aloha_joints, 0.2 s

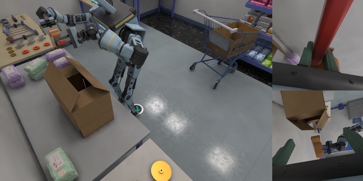R joints 82 50 -34 94 125 -81 134, 491 -202 462, 1 91 -41, -100 1 -1, 110. L joints 129 66 -82 123 50 -50 -54, 547 235 587, 94 -32 -15, 0 -42 91, 22. Torso joints 472. Base. Camera 694 1204 1098, -40 -55 -73, -80 59 -1
[2.249, 1.146, -1.437, 2.152, 0.879, -0.867, -0.951, 0.20, 1.435, 0.876, -0.600, 1.640, 2.186, -1.422, 2.343, 1.00, 0.472, 0.000, 0.000, 0.000]

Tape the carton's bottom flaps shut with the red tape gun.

[2.247, 1.147, -1.434, 2.155, 0.875, -0.866, -0.939, 0.00, 1.434, 0.878, -0.599, 1.643, 2.187, -1.421, 2.343, 1.00, 0.473, 0.003, 0.030, 0.021]
